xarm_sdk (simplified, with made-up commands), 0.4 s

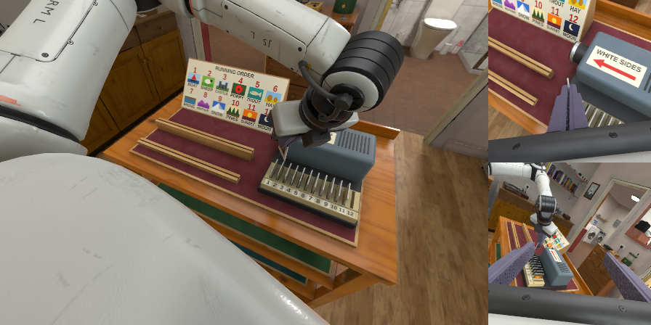R 379 -229 356, 37 92 -7, 86 -32 41, 128. L 458 189 151, 34 41 -85, 76 -65 0, 1. Base. Head 39 49. Camera 131 49 466, 52 41 -75, 63 -78 0
right.set_servo_cartesian([379.1, -229.0, 356.1, 99.8, -65.3, 149.0])
right.set_gripper_position(850)
left.set_servo_cartesian([457.7, 189.3, 151.3, -179.7, -32.0, 49.6])
left.set_gripper_position(10)
base.move(0.0, 0.0, 0.0)
head.move(38.8, 48.7)

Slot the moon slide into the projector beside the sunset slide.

right.set_servo_cartesian([379.2, -229.3, 356.0, 99.6, -65.3, 149.0])
left.set_servo_cartesian([469.8, 91.0, 151.2, -180.1, -31.7, 35.6])
left.set_gripper_position(0)
head.move(38.7, 48.7)
